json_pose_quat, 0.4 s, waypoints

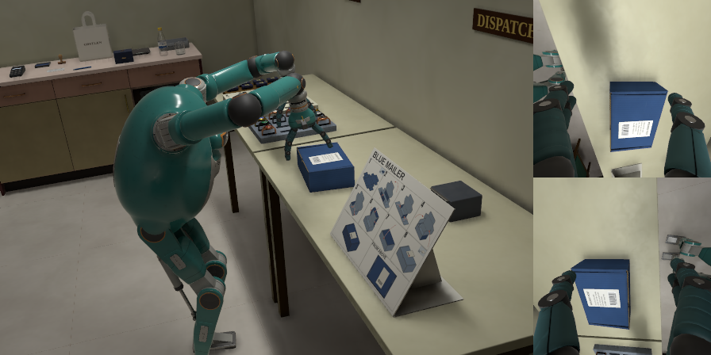R 477 -169 185, 15 2 -99, -98 -10 -15, 126, tips 0 -75 145, 12 74 146, -12 74 146. L 461 170 189, 13 2 -99, 99 10 13, 126, tips 0 75 146, 12 -74 146, -12 -74 146. Base. Camera 364 -1896 879, -2 91 -41, 100 -2 -9
{"right": {"position": [0.477, -0.169, 0.185], "rotation": [0.056, -0.740, 0.668, -0.048], "gripper": 0.126, "thumb": [0.000, -0.075, 0.145], "index": [0.012, 0.074, 0.146], "middle": [-0.012, 0.074, 0.146]}, "left": {"position": [0.461, 0.170, 0.189], "rotation": [0.045, 0.668, 0.741, 0.051], "gripper": 0.126, "thumb": [0.000, 0.075, 0.146], "index": [0.012, -0.074, 0.146], "middle": [-0.012, -0.074, 0.146]}, "base": [0.000, 0.000, 0.000]}

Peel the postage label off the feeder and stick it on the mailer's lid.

{"done": true}
